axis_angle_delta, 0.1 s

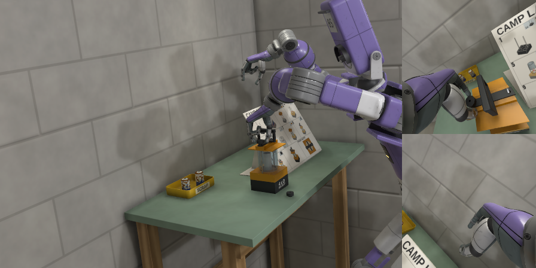R 465 -394 381, 32 -11 -94, 89 -30 34, 28, tips 16 17 124, 15 77 126, 6 44 74, -10 40 66. L 468 -79 200, -1 0 -100, -93 37 0, 19, tips 15 -23 124, 16 -70 125, 6 -44 74, -10 -40 66. Base. Camera 588 1597 643, 5 -97 -23, -99 -3 -11

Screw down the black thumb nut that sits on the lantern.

right position: 0.0 0.0 0.0; gripper: 2.8; thumb: 0.0 0.0 0.0; index: 0.0 0.0 0.0; middle: 0.0 0.0 0.0; ring: 0.0 0.0 0.0
left position: 0.1 0.0 0.0; rotation: 0.01 -0.02 1.00 24.4; gripper: 1.9; thumb: 0.0 -0.1 0.0; index: 0.1 0.0 0.0; middle: 0.0 0.0 0.0; ring: 0.0 0.0 -0.1
base: 0.0 0.0 0.0
